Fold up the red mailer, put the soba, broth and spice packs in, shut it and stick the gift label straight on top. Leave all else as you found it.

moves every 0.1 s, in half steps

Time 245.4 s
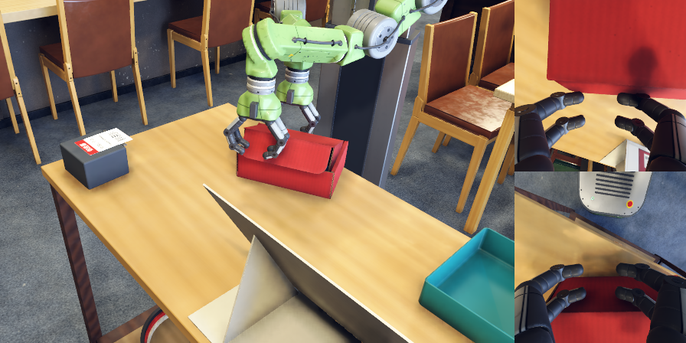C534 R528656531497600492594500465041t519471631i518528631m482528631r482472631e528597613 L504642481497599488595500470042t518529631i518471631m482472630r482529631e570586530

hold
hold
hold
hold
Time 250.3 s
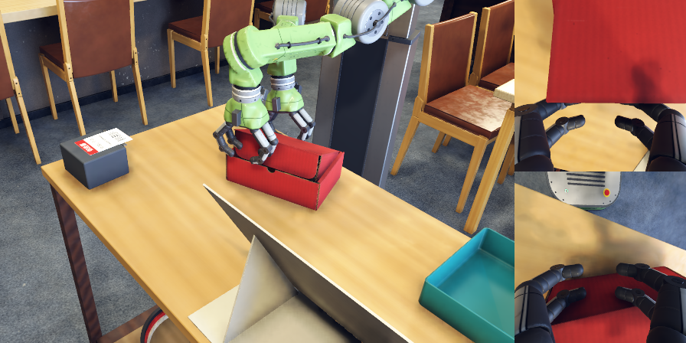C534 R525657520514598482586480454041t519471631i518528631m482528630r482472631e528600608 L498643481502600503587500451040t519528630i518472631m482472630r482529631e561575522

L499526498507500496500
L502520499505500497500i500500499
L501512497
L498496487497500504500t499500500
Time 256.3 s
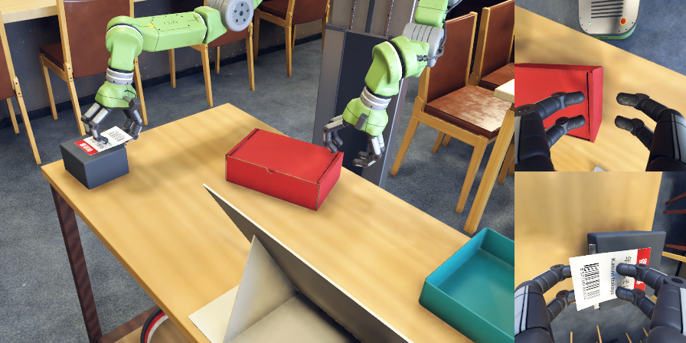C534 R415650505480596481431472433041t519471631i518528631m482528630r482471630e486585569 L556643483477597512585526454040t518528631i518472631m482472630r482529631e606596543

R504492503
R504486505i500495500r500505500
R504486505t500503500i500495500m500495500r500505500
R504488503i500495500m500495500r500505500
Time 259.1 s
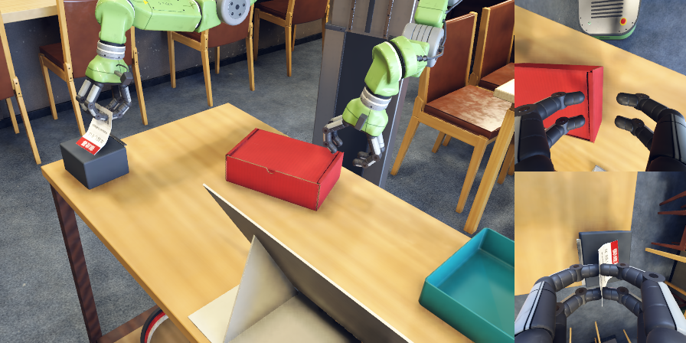C534 R412633502480596481431472433000t519494629i518506630m482508630r482496630e483581567 L555643483477597513585526454040t518528631i518472631m482472630r482529631e606596543

R480450481
R481450480
R481448478
R481450478
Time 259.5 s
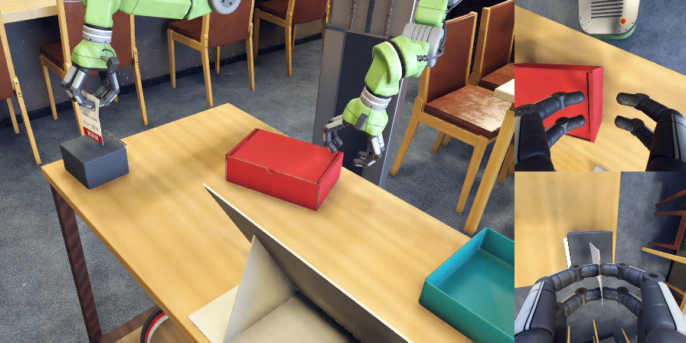C534 R408624498480596481431472433000t519494629i518506630m482508630r482496630e478572562 L556642483477597512585526454040t518528631i518472631m482472630r482529631e606596543

R488468488
hold
hold
hold
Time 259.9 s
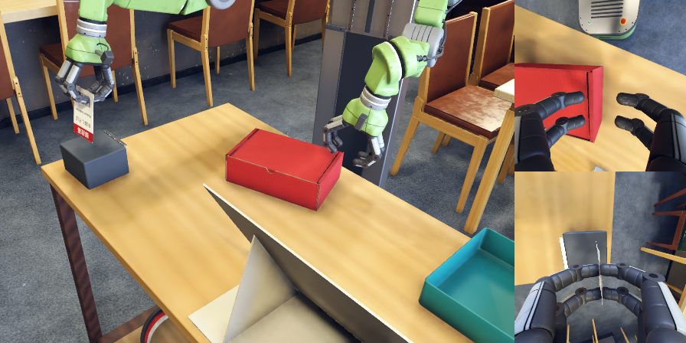C534 R406620496480596481431472433000t519494629i518506630m482508630r482496630e476569560 L555643483477597512585526454040t518528631i518472631m482472630r482529631e606596543

Rt500503499i500493496m500489493
hold
R520498499500486500500
R549498496497462499500
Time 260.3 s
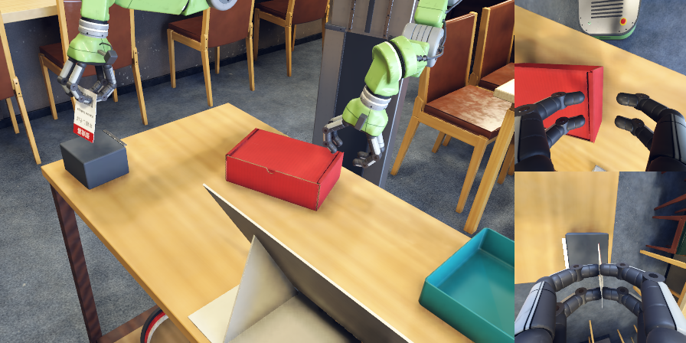C534 R409620496482596479436472428000t519494629i518506630m482508630r482496630e477570560 L555643483477597512585526454040t518528631i518472631m482472630r482529631e606596543

R573498493497444499500
R581498492497436499500
R581498492498434496500
R579498493498436496500e521506507 Le498502496
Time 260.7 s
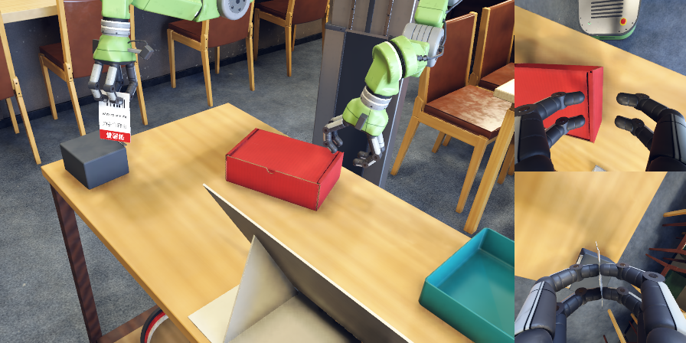C534 R426620494494596471474471408000t519494629i518506630m482508630r482496630e483577564 L556643483477597512585526454040t518528631i518472631m482472630r482529631e606596543

R580498494498436496500
R581500496498436496500 Le501492502
R579500497500434496500
R578500500500434496500
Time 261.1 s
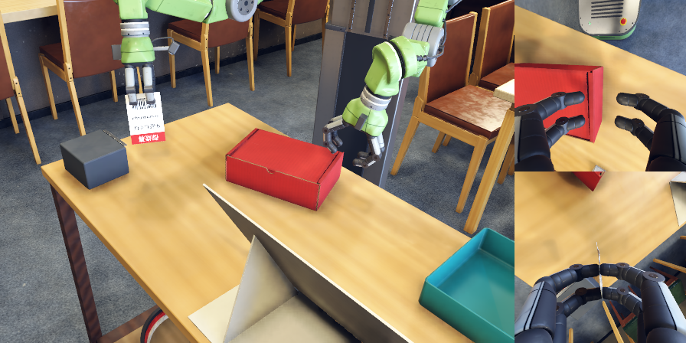C534 R442620493510595472519470406000t519494629i518506630m482508630r482496630e488578565 L556643483477597513585526454040t518528631i518472631m482472630r482529631e606596543

R579500502500436496500
R577500502500436496500t500503500m500489492r500509494
R577498502500434496500
R576498505502434495500
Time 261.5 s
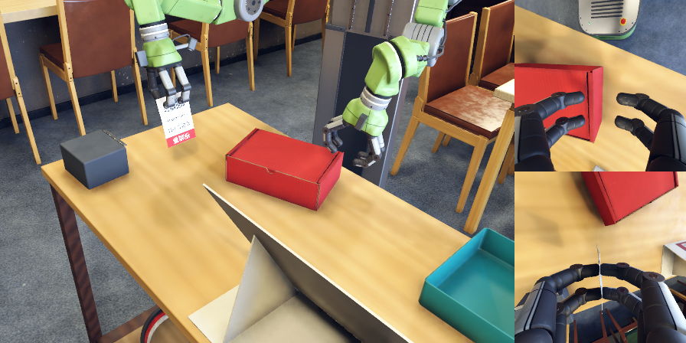C534 R459620494524595480559469426000t519494630i518506631m482508630r482496629e492578565 L556643483477597513585526454040t518528631i518472631m482472630r482529631e606596543

R575500508502436495500
R574500510503436496500
R574500510503436496500
R573500513503436496500
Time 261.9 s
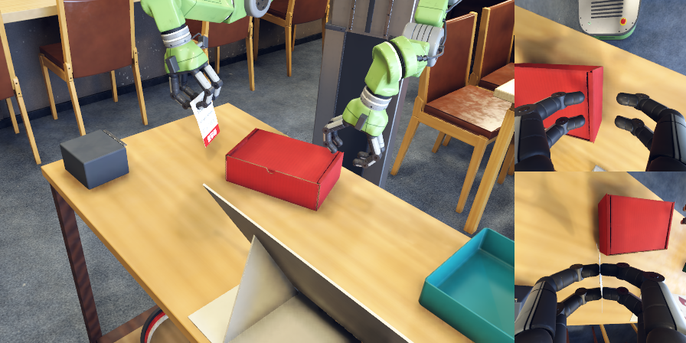C534 R475620496532594495586468460000t519494630i518506631m482508630r482496629e497575563 L556643483477597513585526454040t518528631i518472631m482472630r482529631e606596543

R571500514503436496500
R572500516504436498500
R572498516505436497500
R571498518505436497500
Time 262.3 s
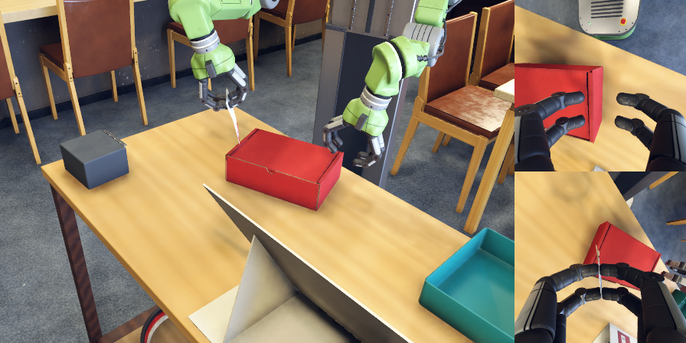C534 R490620500532594513595467503000t519493631i518505630m482507629r482495630e504569561 L556643483477597513585526454040t518528631i518472631m482472630r482529631e606596543

R569500522504436498500
R567502523504436498500t500504497i500494497
R570502519504436498500
R573504513505436496500
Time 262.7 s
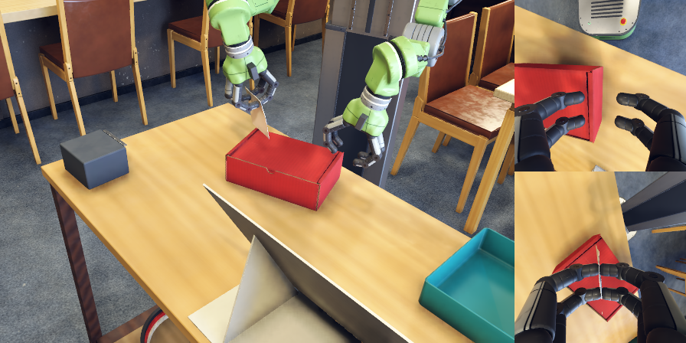C534 R505621504523593528582466546000t519493631i518505630m482507629r482495630e512563561 L556643483477597513585526454040t518528631i518472631m482472630r482529631e606596543

R579508502504438489500
R585512487502442481500
R579514479503450479500e525500456
R566514476502460481500e520508455 Le500498500
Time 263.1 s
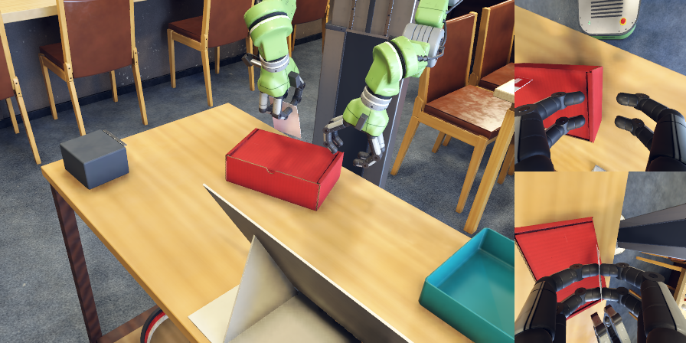C534 R522624501520589540552456573000t519493631i518506630m482507629r482495630e519560554 L556643483477597512585526454040t518528631i518472631m482472630r482529631e606596543

R545510482502476486500
R519502493498490492500
R503500501
hold
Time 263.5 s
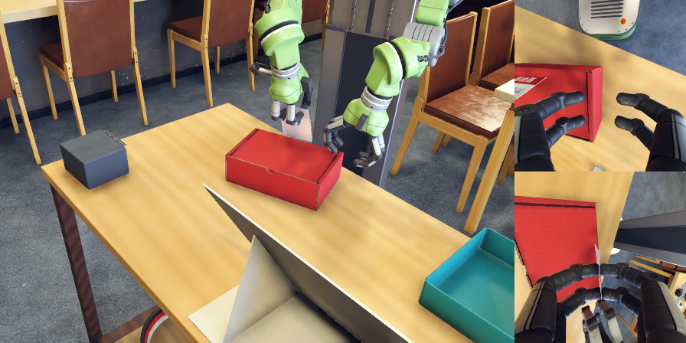C534 R526625499522588541544453577000t519493631i518506630m482507629r482495630e521561550 L556643483477597513585526454040t518528631i518472631m482472630r482529631e606595543

hold
Rt500504497i500495498m500490494r500510493
hold
R496498502
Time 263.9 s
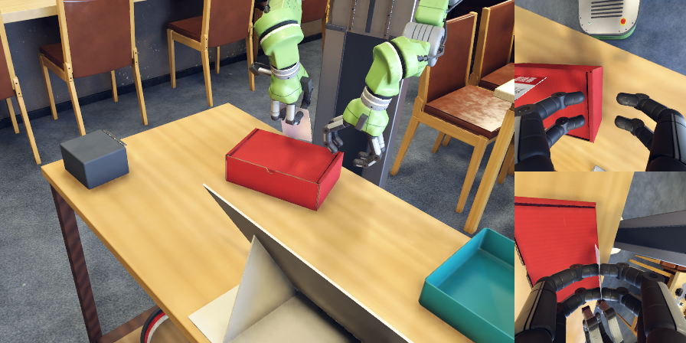C534 R526625499522588541544453577000t519494631i518506630m482507629r482495630e521561550 L556643483477597513585526454040t518528631i518472631m482472630r482529631e606595543

R497498504
hold
hold
hold
R497502504 L490510507
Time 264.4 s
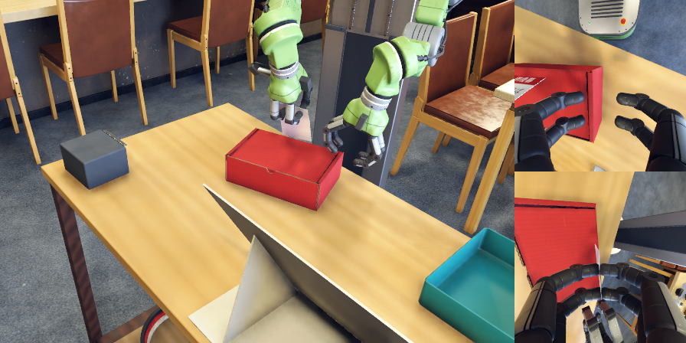C534 R525625500522589541544454577000t519494631i518506630m482507629r482495630e521561550 L556643483477597513585526454040t518528631i518472631m482472630r482529631e606595543

R494508505 L480522514
R492516502 L475528517500498500500
R493522495 L477526516
R492522488 L486522512
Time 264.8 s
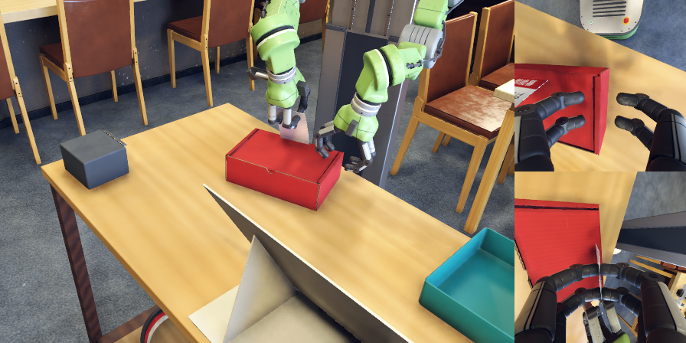C534 R524628499522588541544453577000t519494630i518506630m482507629r482495630e520563549 L551648486478597513586526455040t518528631i518472631m482472630r482529631e605597544

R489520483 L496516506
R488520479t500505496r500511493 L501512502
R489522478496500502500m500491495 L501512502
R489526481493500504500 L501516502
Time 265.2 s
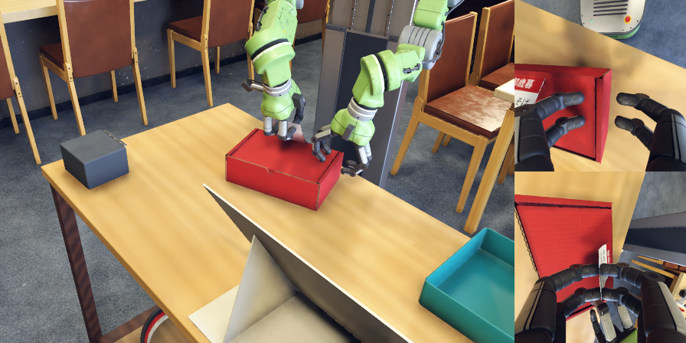C534 R522633495521589541544453577000t519493630i518506630m482507629r482495630e519565544 L550651486477596513585526455040t518528631i518472629m482472630r482529631e605598544

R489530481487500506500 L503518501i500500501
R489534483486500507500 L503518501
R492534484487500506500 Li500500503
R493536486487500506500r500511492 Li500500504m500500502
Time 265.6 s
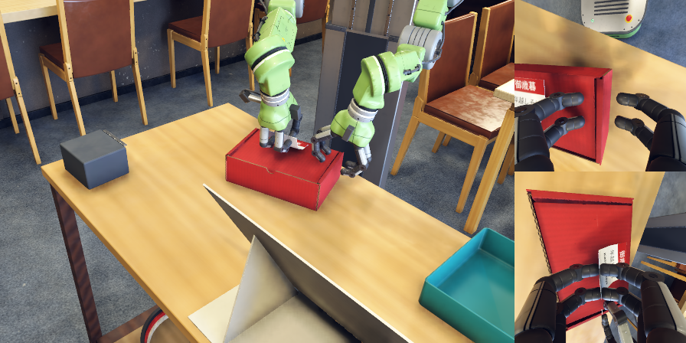C534 R519640491518592534546462580000t519494630i518506630m482507629r482495630e519571545 L550651486476596513585527455041t518528631i518471628m482471629r482529631e605598544

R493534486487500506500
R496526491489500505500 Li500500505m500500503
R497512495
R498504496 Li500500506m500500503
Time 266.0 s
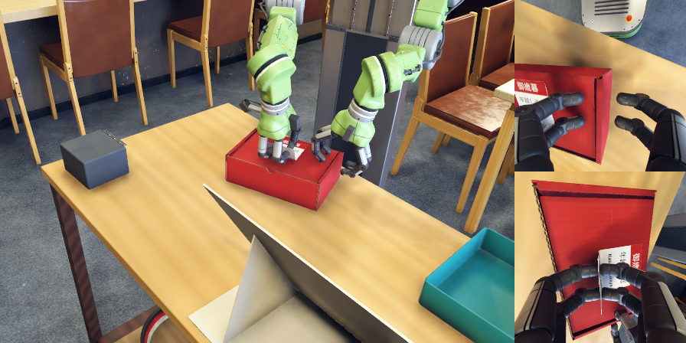C534 R519646489514595528547469582000t519494630i518506631m482508629r482495630e520575547 L550651486476596513585528455041t518528631i518471629m482471630r482529631e605598544

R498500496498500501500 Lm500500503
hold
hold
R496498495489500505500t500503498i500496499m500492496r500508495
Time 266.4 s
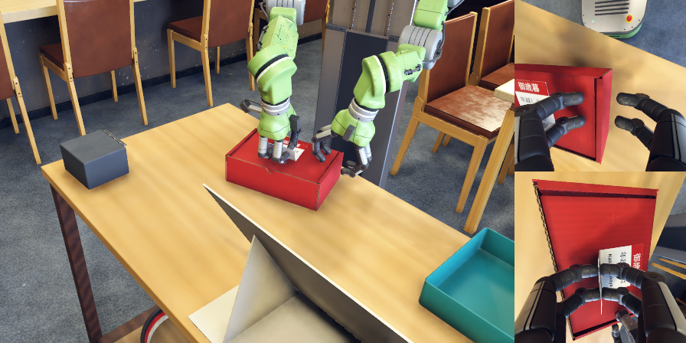C534 R519646489514595527547469583000t519494630i518506631m482508629r482496629e520575547 L550651486476596513585528455041t518528631i518472630m482472630r482529631e605598543

R496500497478500511500t500501499i500498499m500497498r500503498 Li500499506
R498506501475500512500t500499500i500501500m500501500r500499500
R499510503475500512500t500499500i500501500r500499500
R499514503476500514500t500498500i500502500m500502500r500498500 Li500499505
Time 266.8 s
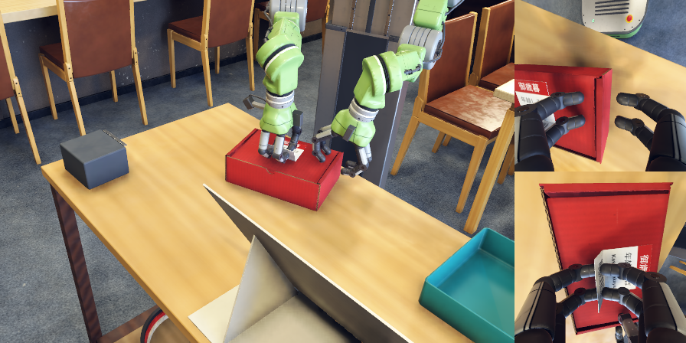C534 R518647488506599511549488586000t519493630i518508631m482509630r482494630e522583557 L550651486475596513585528455041t518528631i518471630m482472631r482529631e605598543

R500516504476500514500t500497500i500502500m500502500r500497500
R501518506478500511500t500494500i500506499m500505500r500492500
R502518508482500509500t500487501i500512499m500512500r500485501
R498516505483500511500t500480503i500517500m500517501r500478502
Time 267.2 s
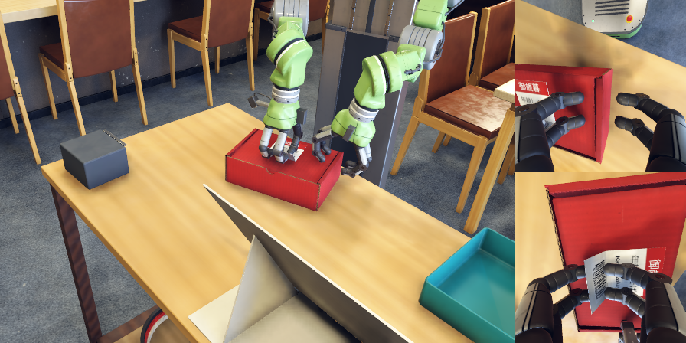C534 R518648487497600494549507587013t519485629i518514630m482515630r482487629e525590568 L550651486475596513585528455041t518528631i518471630m482472631r482529631e605598543

R496512502482500509500t500476501i500518500m500518502r500473500
R494506496487500506500t500479499i500515501m500514502r500476499
R490506494493502504500t500481499i500515503m500515504r500479498
R488504490493502504500t500487500i500515505m500516505r500483499 Lm500501500
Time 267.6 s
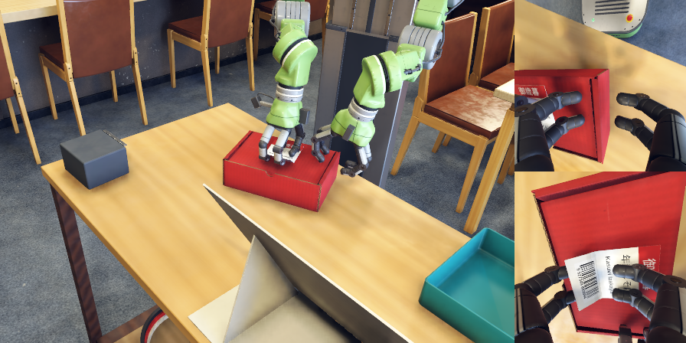C534 R518649488493599486549516586043t519465630i518523626m482523626r482468630e526593573 L550650486475596513585528455044t518528631i518468632m482471632r482529631e605598543

R488504490t500489502i500516506m500517506 Lm500501499
R488502488494500505500t500492502i500517507m500518507 Li500503503
R487502486492500506500t500494502i500518507m500519507r500487500 Li500504503
R487506486t500509499i500516507m500517507
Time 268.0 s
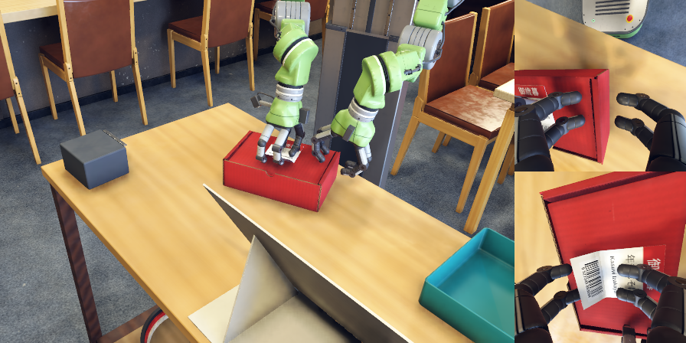C534 R517648485490598482548520585061t519456632i518533630m482533630r482463630e526593573 L550650486475596513585528456044t518528631i518468631m482471631r482529631e605598543

R489512492t500512499m500513505r500498501 Li500505503
R490516494t500510498m500508504r500510501 Li500505503
R492518493i500503504m500505504r500511501 Li500506503
R491520491i500499503m500501503
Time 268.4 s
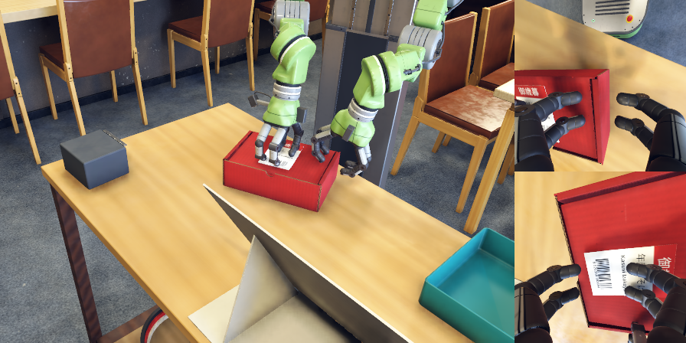C534 R516647483491598482549520585058t519468631i518542631m482543632r482464631e526592571 L550650486476596513585528456044t518528631i518469631m482472631r482529631e605598543

R490522489t500500501i500496503m500498503r500504500 Li500507502
R488522488i500493502m500495502
R488522490i500493502m500493503 Li500507502
R493520495i500493501m500492502
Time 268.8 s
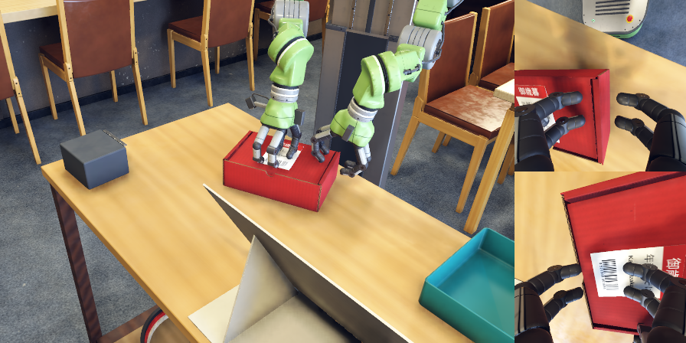C534 R514647481491598482549520585052t519468632i518536632m482539632r482468631e525591568 L550651486476596513585528456043t518528631i518469631m482472631r482529631e605598543

Ri500495501m500493502 Li500508502
Ri500496500m500494501
Ri500497500
Rt500500499 Li500509502
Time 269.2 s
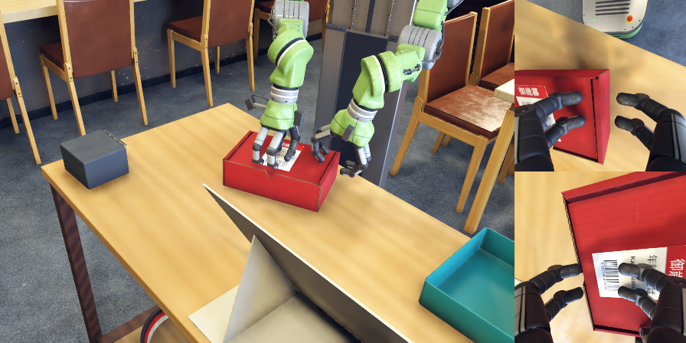C534 R514648481491598482548520585047t519468632i518531631m482532632r482468631e525591568 L550651486476596513585528456043t518528631i518469631m482472631r482529631e605598543

R502512508502492499500 L507524505502502495500
R507512514505486497500 L507526505507502492500i500509501
R508510521510488497500 Li500509501m500499500
R511510526513496496500i500503501m500504501 Li500510501
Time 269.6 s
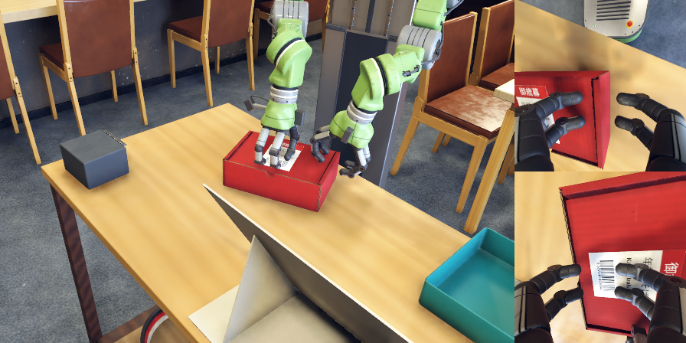C534 R515648483494599485543516589043t519468631i518528631m482527631r482468631e525591569 L550651486477596517585528456043t518528631i518470630m482472629r482529631e604597541

R510512524515500495500i500504501m500505501
R511514522517500494500i500505501m500507501 Lm500499502
R508514516517500494500i500506501m500507502
R505514515515498495500i500506501m500508502 L508524503i500510502m500499503
